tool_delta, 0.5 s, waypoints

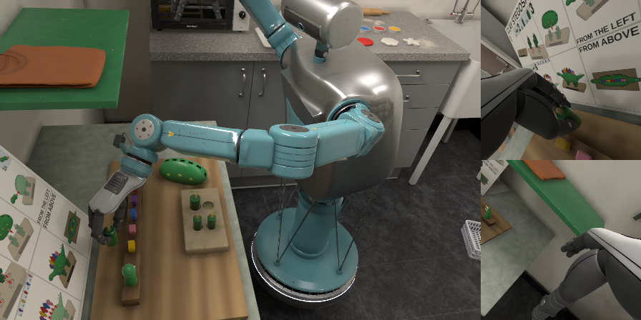R -88 373 1074, 0 100 0, -97 0 -25, 96, tips 15 -12 123, 21 106 124, 4 106 125. L -220 630 507, -8 99 -15, 47 17 87, 18, tips 14 -27 125, 22 -60 126, 4 -61 125. Base. Camera 720, 5 63 77, 100 -8 0

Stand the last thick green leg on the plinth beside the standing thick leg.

R500500500 L441591459497497483485t502485496i498511496m500504498 B500500500
